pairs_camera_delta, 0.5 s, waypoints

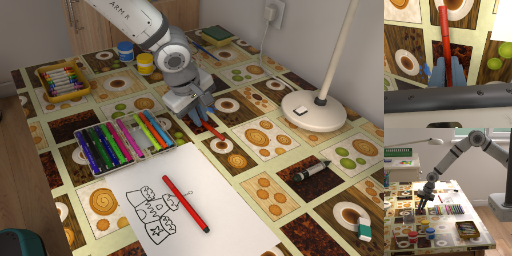R 20 -23 797, 27 57 78, -74 64 -21, 10. Camera 1263, 3 -76 -64

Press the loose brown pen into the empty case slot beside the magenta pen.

position x=-3 y=-15 z=-15 rotation rx=-0.6 ry=-5.7 rz=-3.8 grip=-10
